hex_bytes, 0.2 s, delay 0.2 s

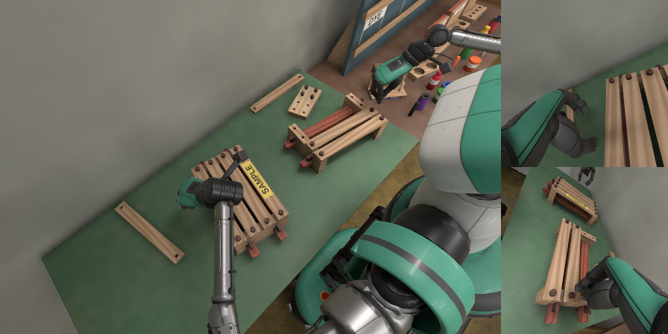R 389 674 663, 1 100 0, -98 1 -19, 0, tips 15 53 119, 25 49 125, 5 40 119, -10 44 55, -22 42 50. L -171 678 312, -2 100 4, 88 3 -48, 48, tips 15 -15 124, 24 -78 126, 6 -78 125, -10 -40 66, -21 -39 60. Base. Camera 828, -5 85 52, 100 6 0

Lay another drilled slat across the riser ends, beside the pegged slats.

800800800800800800FFF7F88007F28128088028008008008007F980C8007FE80C77871D8747F57EF626806800800800800800800800800800800800800800800800800800800
